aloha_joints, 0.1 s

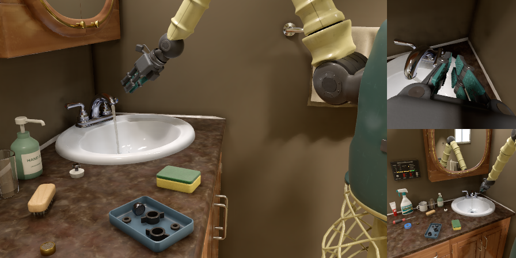R joints 169 23 -58 122 1 17 16, 422 -851 154, 39 -66 -65, -92 -30 -25, 12. Torso joints 507. Camera 1003 316 397, -57 -76 -31, -80 60 1
[2.944, 0.398, -1.014, 2.131, 0.020, 0.300, 0.271, 0.11, 0.507]

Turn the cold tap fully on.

[2.968, 0.290, -1.052, 2.202, -0.129, 0.267, 0.440, 0.46, 0.507]
